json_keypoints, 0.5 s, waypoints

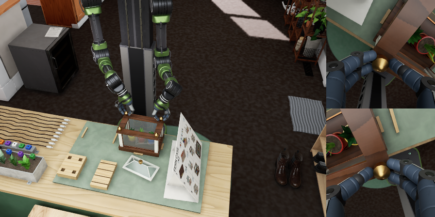R 472 95 1028, 0 0 -100, -28 -96 0, 20, tips 0 -19 144, 12 18 146, -12 18 147. L 471 318 1029, 0 0 -100, 49 -87 0, 20, tips 0 21 145, 12 -15 146, -12 -18 147. Base. Camera 1686 591 2301, -71 -15 -69, -22 97 1
{"right": {"points": [472.4, 95.0, 1147.7, 478.1, 113.8, 1027.6, 466.8, 75.4, 1027.7], "thumb": [0.0, -19.4, 144.4], "index": [11.5, 17.9, 146.4], "middle": [-11.5, 17.7, 146.6]}, "left": {"points": [470.6, 318.2, 1148.6, 480.6, 300.4, 1028.7, 461.0, 335.3, 1028.6], "thumb": [0.0, 20.6, 145.0], "index": [11.5, -14.7, 145.7], "middle": [-11.5, -18.5, 146.8]}, "base": [0.0, 0.0, 0.000]}

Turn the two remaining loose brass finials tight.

{"right": {"points": [470.5, 94.5, 1148.2, 456.8, 109.0, 1028.2, 485.0, 79.6, 1028.3], "thumb": [0.0, -19.7, 144.1], "index": [11.5, 17.7, 146.1], "middle": [-11.5, 17.7, 146.2]}, "left": {"points": [471.3, 319.4, 1148.7, 493.0, 318.9, 1028.7, 448.8, 319.6, 1028.8], "thumb": [0.0, 20.1, 145.5], "index": [11.5, -18.7, 145.5], "middle": [-11.5, -19.0, 146.8]}}
